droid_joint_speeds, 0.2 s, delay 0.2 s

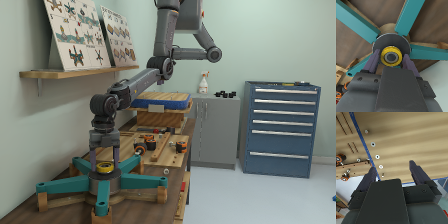R joints -43 16 -2 141 59 -102 -45, 170 -330 312, 0 0 -100, 0 -100 0, 94. L joints 2 5 68 71 0 -77 52, 190 626 109, 0 0 -100, 86 51 0, 66. Torso joints 661. Base. Camera -146 1479 474, 14 -97 -19, -99 -15 3

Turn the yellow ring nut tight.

[0.00, 0.00, 0.00, 0.00, 0.00, 0.00, 0.00, 0.00, 0.00, -0.01, 0.00, 0.01, 0.01, 0.01, 0.01, 0.46, 0.000, 0.000, 0.000, 0.00]
